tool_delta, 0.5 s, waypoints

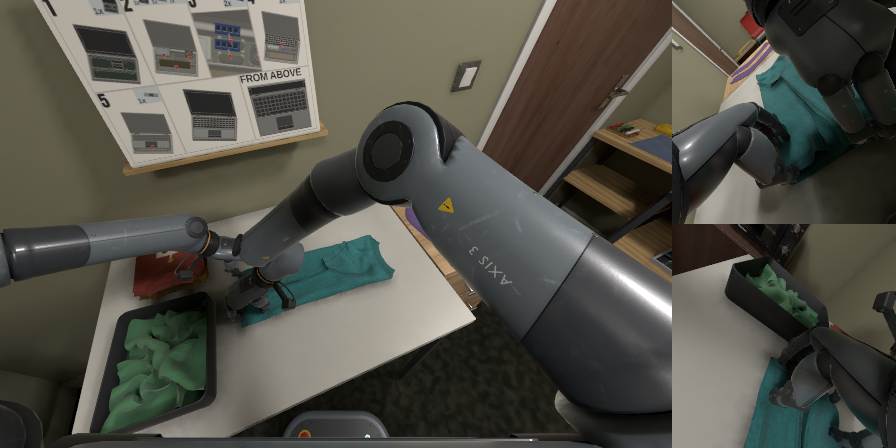R -212 619 250, -4 100 0, -97 -4 -25, 37, tips 16 20 124, 26 74 125, 6 74 124, -15 73 121. L -244 621 371, 3 100 2, -95 3 -31, 38, tips 17 -19 124, 26 -73 125, 6 -74 124, -15 -74 121. Base. Head 0 49. Camera 640, 0 75 66, 100 0 0

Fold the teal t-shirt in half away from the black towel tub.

R499500502500500500491t501506500i500495500m500496501r500495500 L500500506501500500490t500494500i499506500m500505500r500505500 B500500500
